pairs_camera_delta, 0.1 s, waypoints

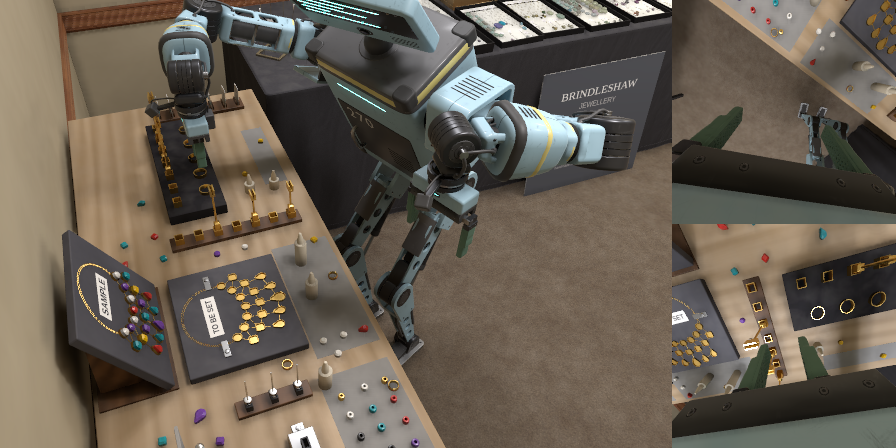R -321 -159 1368, -2 73 68, -35 -64 68, 40. L 186 16 1076, -2 73 68, -67 -52 54, 110. Base. Camera 1033, 2 -73 -68

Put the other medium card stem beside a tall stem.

R: position x=+9 y=+24 z=-16 rotation rx=-1.0 ry=-1.1 rz=+0.9 | L: position x=+0 y=+0 z=+0 rotation rx=+0.0 ry=-0.1 rz=+0.1 | base forward=+0 left=+0 turn_left=+0.0
